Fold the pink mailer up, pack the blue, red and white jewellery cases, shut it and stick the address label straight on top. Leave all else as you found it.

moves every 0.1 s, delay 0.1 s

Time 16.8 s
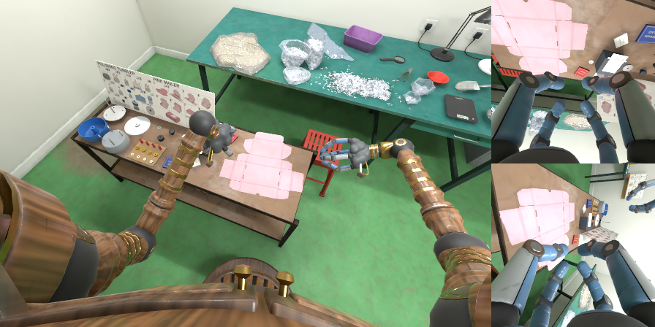C559 R590705381416550521483439577030t500475679i525500679m500525679r475500679e633643266 L473689387509591541421532448049t500535679i534500678m500466678r466500678e414670278

L492511489497500501500e485496499
L491511489497499501500e487496500
L492511490497499501500e488497499
L493510490497500501500e490497500
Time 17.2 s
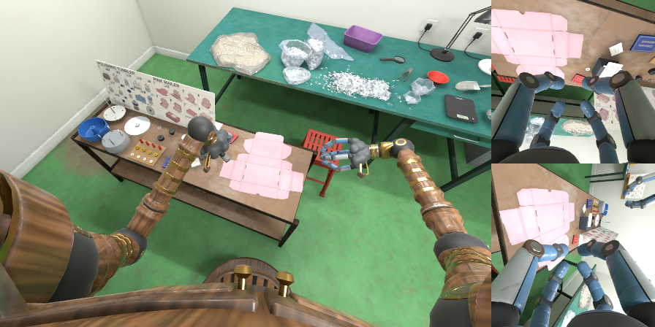C559 R590705381416550521483439577030t500475679i525500679m500525679r475500679e633643267 L470695383507592538421528446049t500535679i534500678m500466678r466500678e408669276

L494508491497500501500e492497500
L494507492e493498499
L495507492498500500500e494499499
L496505493e496499500
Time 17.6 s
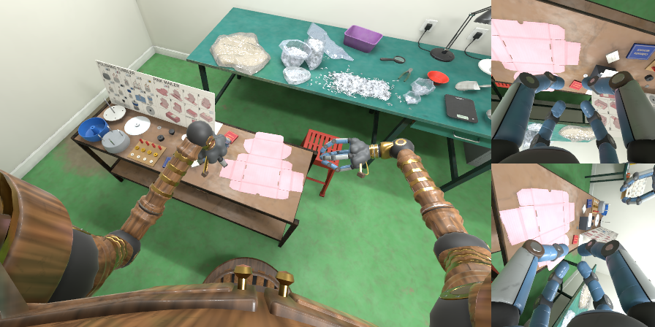C559 R590705381416550521483439577030t500475679i525500679m500525679r475500679e633643266 L467698379506593535420526445049t500535679i534500678m500466678r466500678e405669275

L497503495499500501500e498499501
L497502497e499499502
hold
hold
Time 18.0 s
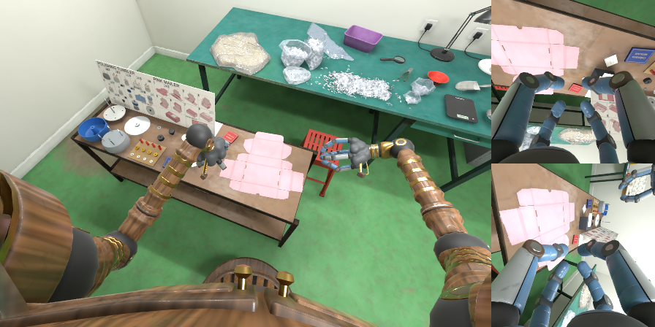C559 R590705381416550521483439577030t500475679i525500679m500525679r475500679e633643267 L466700378505594534420524445049t500535679i534500678m500466678r466500678e404668274

hold
B504505496
B514514489
B524524481
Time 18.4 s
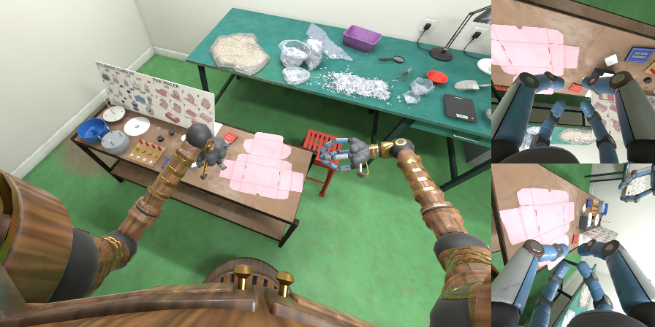C559 R589705382416549521483438577030t500475679i525500679m500525679r475500679e632644269 L466699379504594535420524445049t500535679i534500678m500466678r466500678e403668277

B528528479
B525525482
B515514489
L503496494500500500500
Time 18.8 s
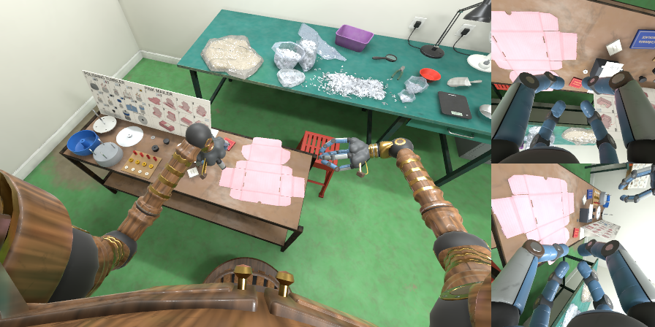C560 R591705379416550520482439577030t500475679i525500679m500525679r475500679e636643263 L467701376505594533420524445049t500535679i534500678m500466678r466500678e406668271

hold
hold
hold
hold
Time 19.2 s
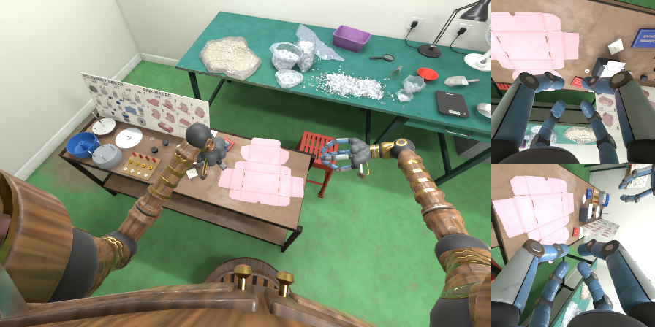C559 R590705382416549521483438577030t500475679i525500679m500525679r475500679e632644268 L466699378505594534420524445049t500535679i534500678m500466678r466500678e403668276

hold
hold
hold
hold
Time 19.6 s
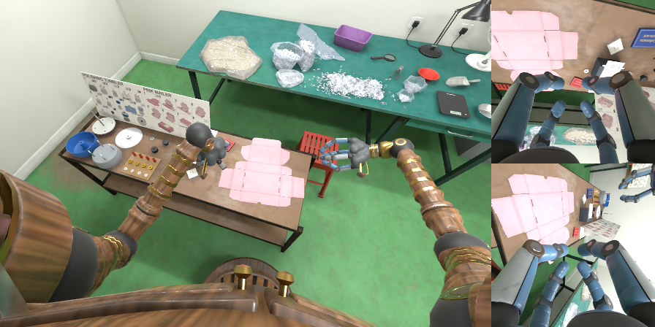C559 R590705381416550521483439577030t500475679i525500679m500525679r475500679e634643266 L467700377505594533420524445049t500535679i534500678m500466678r466500678e405668274

hold
R499501500 L499501500
R498504500e499504504 L499505500e501505502
R498508499e500509503 L499510499e501510502
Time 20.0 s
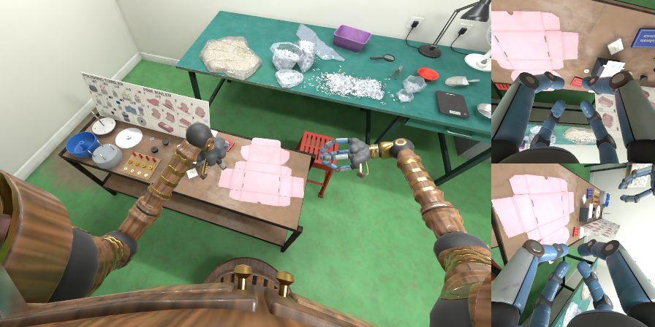C559 R590705381416550521483439577030t500475679i525500679m500525679r475500679e633643267 L466700378505594534420524445049t500535679i534500678m500466678r466500678e404668275

R499513499e500514502 L499514499e500515502
R500517499e499518503 L499517499e500518502
R499521499e498520504 L499522499e501520501
R499525499e497521505 L499526499e501521499
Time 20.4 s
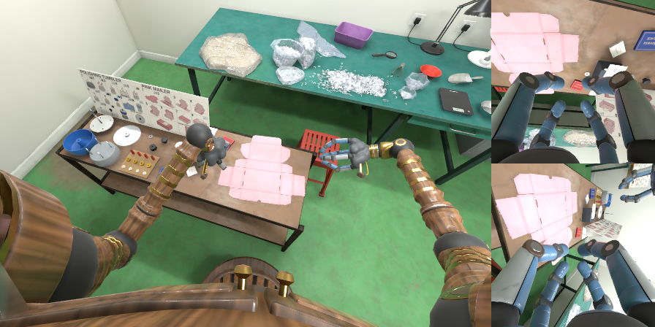C559 R590706381416550521483439577030t500475679i525500679m500525679r475500679e633644267 L467701378505594534420524445049t500535679i534500678m500466678r466500678e404668275

R499522499e498520504 L499523499e501521500
R499519499e500519503 L499519499e500520502
R500518499e500519503 L499518498e500520502
R500519499e499520503 L499519498e501520502
